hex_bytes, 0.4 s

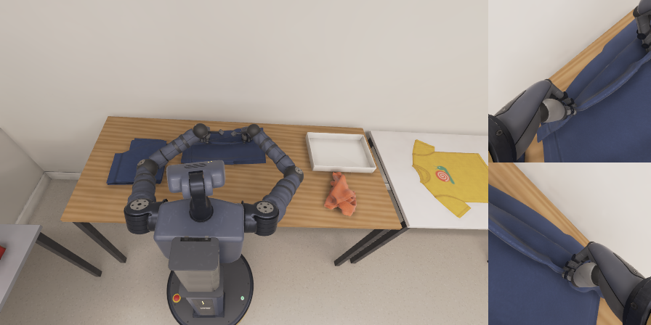R 78 1130 1003, 0 100 1, -19 -1 98, 0, tips 17 42 125, 22 53 126, 8 51 127, -13 47 122, -28 49 109. L -142 1104 967, 0 100 0, 2 0 -100, 0, tips 16 -44 125, 22 -55 127, 2 -50 125, -13 -47 122, -27 -49 109. Base. Camera 1152, 5 80 60, 100 -7 0

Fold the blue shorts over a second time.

80081A807800800800FF2800800800800800800800800800800800800800800800800800800800800800FFF800800800800800800800800800800800800800800800800800800
